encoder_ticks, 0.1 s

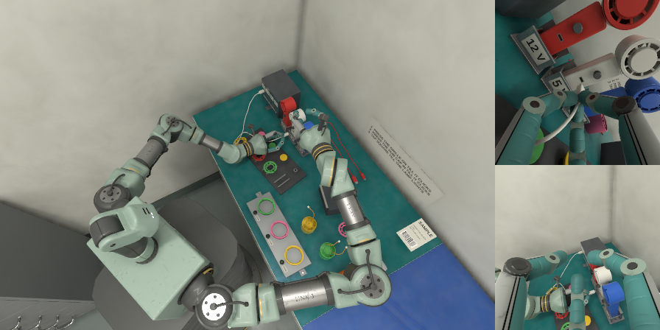R joints 93 47 -78 103 -97 28 -51, 621 -62 391, 56 80 -19, 55 -54 -63, 30, tips 0 -23 146, 20 12 147, -20 11 146. L joints 75 29 -114 89 131 53 116, 694 65 67, 90 -41 -15, 17 2 99, 3, tips 0 10 145, 7 -4 144, -8 -5 145. Torso joints 325. Base. Camera 127 -326 1116, 31 35 -88, 64 -76 -8
3110,2579,1158,3221,940,2365,1466,30,0,-23,146,20,12,147,-20,11,146,2904,2375,750,3063,3539,2655,3367,3,0,10,145,7,-4,144,-8,-5,145,325,0,0,2048

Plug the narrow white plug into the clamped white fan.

3110,2579,1158,3221,940,2365,1465,29,0,-22,146,20,12,146,-20,11,146,2904,2371,751,3057,3543,2653,3370,0,0,6,143,3,-2,142,-3,-2,142,325,0,0,2048
